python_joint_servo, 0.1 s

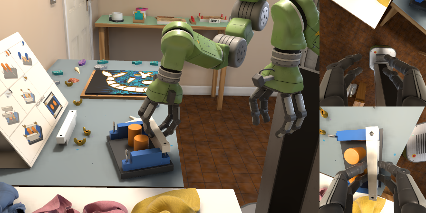R joints -21 -3 45 69 125 130 -16, 525 -64 74, 17 -7 -98, -96 21 -18, 17, tips 18 -15 146, 18 17 147, -18 17 146, -18 -16 146. L joints -5 -56 89 85 106 164 -159, 348 173 156, 0 0 -100, 0 -100 0, 51, tips 18 34 147, 18 -34 147, -18 -34 147, -18 34 147. Torso joints 745. Base. Camera 951 615 500, -49 -77 -40, -85 53 3
right.servo_j([-0.363, -0.050, 0.786, 1.211, 2.188, 2.271, -0.277])
right.gripper.move(0.017)
right.move_thumb(0.018, -0.015, 0.146)
right.move_index(0.018, 0.017, 0.147)
right.move_middle(-0.018, 0.017, 0.146)
right.move_ring(-0.018, -0.016, 0.146)
left.servo_j([-0.091, -0.985, 1.557, 1.489, 1.846, 2.862, -2.776])
left.gripper.move(0.051)
left.move_thumb(0.018, 0.034, 0.147)
left.move_index(0.018, -0.034, 0.147)
left.move_middle(-0.018, -0.034, 0.147)
left.move_ring(-0.018, 0.034, 0.147)
torso.move(0.745)
base.move(0.000, 0.000, 0.000)

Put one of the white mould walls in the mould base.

right.servo_j([-0.356, -0.062, 0.772, 1.239, 2.224, 2.240, -0.258])
right.gripper.move(0.002)
right.move_thumb(0.018, 0.003, 0.139)
right.move_index(0.018, -0.011, 0.132)
right.move_middle(-0.018, -0.008, 0.134)
right.move_ring(-0.018, 0.005, 0.136)
left.gripper.move(0.052)
